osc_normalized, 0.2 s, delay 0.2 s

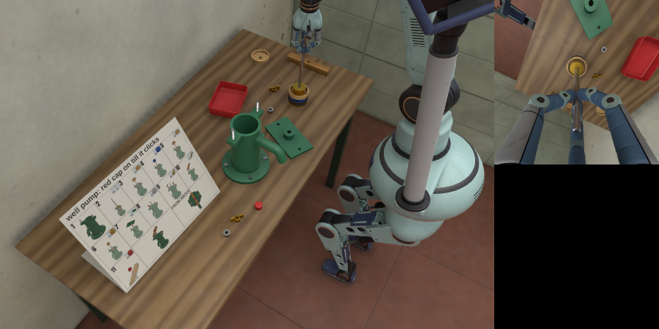R 397 -109 969, 0 0 -100, 100 3 0, 6, tips 0 -10 145, 9 4 146, -11 8 146. Base. Camera -79 982 1897, 32 -50 -80, -84 -54 0

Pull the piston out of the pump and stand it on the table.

[-0.002, -0.001, -0.012, 0.000, 0.001, -0.007, 0.59, 0.000, -0.058, 0.014, 0.014, 0.011, -0.006, -0.012, 0.004, -0.001, 0.000, 0.000, 0.000]
